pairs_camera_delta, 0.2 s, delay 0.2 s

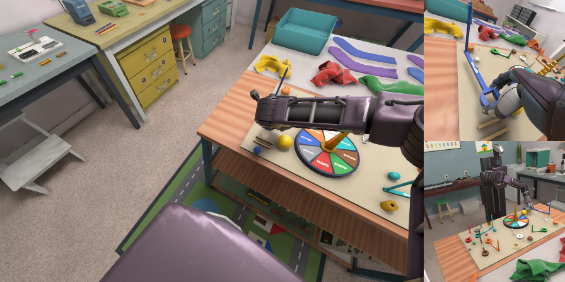R 212 -62 575, -10 25 96, 95 -26 16, 37, tips 12 14 104, 20 63 105, 6 64 105, -8 33 50, -18 33 45. Base. Camera 522, 0 -53 -85

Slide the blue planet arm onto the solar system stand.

position x=+43 y=-13 z=-49 rotation rx=+0.0 ry=-9.3 rz=-14.4 grip=-15 thumb thumb_x=+4 thumb_y=+34 thumb_z=-12 index index_x=-3 index_y=-18 index_z=-5 middle middle_x=-1 middle_y=-18 middle_z=-6 ring ring_x=+0 ring_y=+1 ring_z=-2 little little_x=+0 little_y=+1 little_z=-2 | base forward=+0 left=+0 turn_left=+0.0
